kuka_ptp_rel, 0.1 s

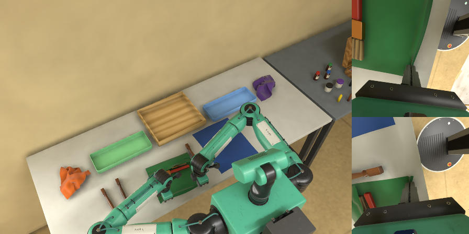R joints 93 7 -100 116 -91 81 22, 373 73 13, 0 -1 -100, -100 5 0, 2. L joints 84 68 -93 138 82 -86 -20, 383 271 13, 0 0 -100, -100 2 0, 2. Torso joints 559. Base. Camera -326 536 1566, 58 -28 -77, -46 -89 -2

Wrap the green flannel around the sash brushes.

R: PTP_REL {A1 0.04, A2 0.12, A3 0.04, A4 0.00, A5 -0.04, A6 -0.05, A7 -0.10}
R: GRIP(2.5)
L: PTP_REL {A1 0.00, A2 -0.05, A3 0.01, A4 -0.07, A5 0.02, A6 -0.01, A7 -0.03}
L: GRIP(1.8)
